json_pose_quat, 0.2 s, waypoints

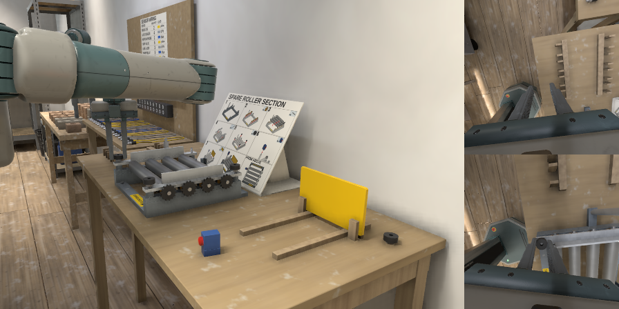R 448 143 98, 0 0 -100, 91 -43 0, 27. L 464 434 194, 0 0 -100, 98 -18 0, 43. Base. Camera -27 -907 375, 65 72 -24, 74 -67 1
{"right": {"position": [0.448, 0.143, 0.098], "rotation": [0.001, 0.844, 0.536, 0.000], "gripper": 0.027}, "left": {"position": [0.464, 0.434, 0.194], "rotation": [0.002, 0.769, 0.639, 0.001], "gripper": 0.043}, "base": [0.000, 0.000, 0.000]}

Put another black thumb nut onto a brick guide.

{"right": {"position": [0.447, 0.143, 0.097], "rotation": [0.000, 0.846, 0.533, 0.001], "gripper": 0.038}, "left": {"rotation": [0.000, 0.766, 0.643, -0.001]}}
